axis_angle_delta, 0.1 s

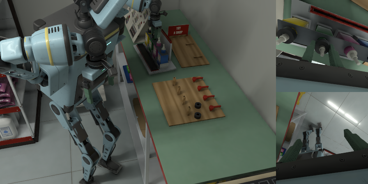R 356 -244 429, 0 0 -100, 0 -100 0, 110. L 72 620 154, -1 0 -100, 83 -56 -1, 35. Base. Camera 888 -787 1091, -42 62 -67, 83 56 0

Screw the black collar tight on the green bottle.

right position: 0.0 0.0 0.0
left position: 0.0 0.0 -0.1; rotation: -0.02 -0.01 -1.00 27.5; gripper: 2.5
base: 0.0 0.0 0.0
